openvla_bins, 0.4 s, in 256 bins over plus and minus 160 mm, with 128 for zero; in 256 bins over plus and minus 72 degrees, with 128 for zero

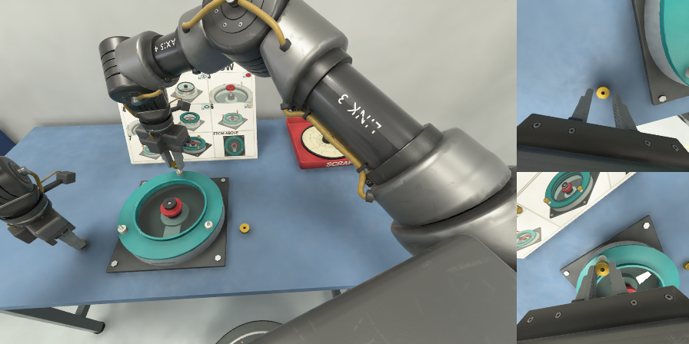R -226 -23 595, 0 67 75, 96 20 -18, 22. L -437 159 514, 0 67 74, 86 38 -34, 36. Base. Camera 528, 0 -67 -74

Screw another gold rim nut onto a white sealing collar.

129 133 134 128 128 128 1 128 130 129 128 128 128 83 128 128 128
